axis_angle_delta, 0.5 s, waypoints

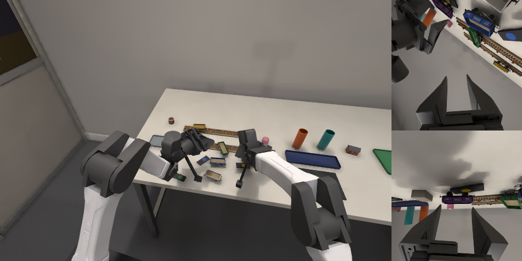R 651 -55 45, 79 -17 -59, 27 96 9, 69. L 603 128 137, 90 -42 -7, 26 67 -69, 44. Camera 35 23 714, 72 20 -66, 27 -96 0

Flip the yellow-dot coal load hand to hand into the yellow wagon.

right position: -0.3 -0.2 1.3; rotation: -0.48 0.88 0.00 1.3
